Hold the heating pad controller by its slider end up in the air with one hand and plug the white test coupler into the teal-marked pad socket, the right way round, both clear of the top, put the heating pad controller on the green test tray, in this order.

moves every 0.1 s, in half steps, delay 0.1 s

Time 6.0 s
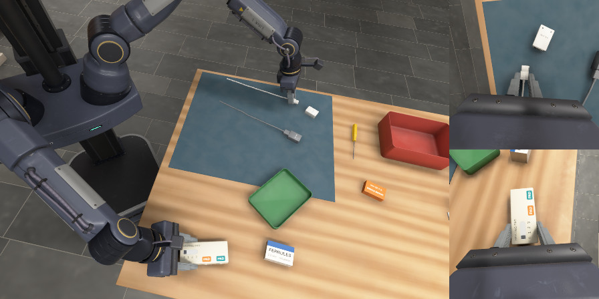C559 R490677278561579504506500400052e398601322 L572677412528595489463500407017e489585442

R496498501500500500490
hold
hold
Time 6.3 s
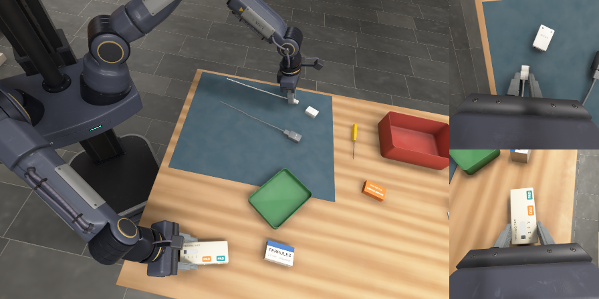C559 R490677278561579504506500400052e398600322 L572677413528595489463500407017e489585443

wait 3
R498492502 L496486501
R498486502 L496472499
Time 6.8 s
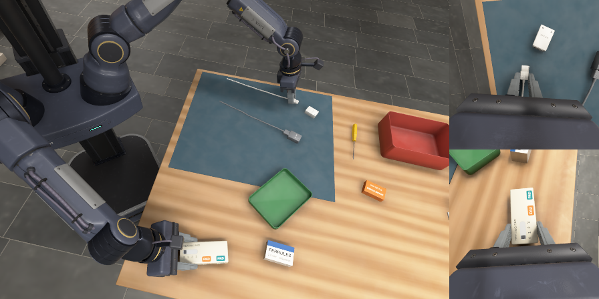C559 R490676278561579504506500400052e398600322 L572677413528595489463500407017e489585443

R498474500 L493454491498496500500
R498464502 L489440478496490499500
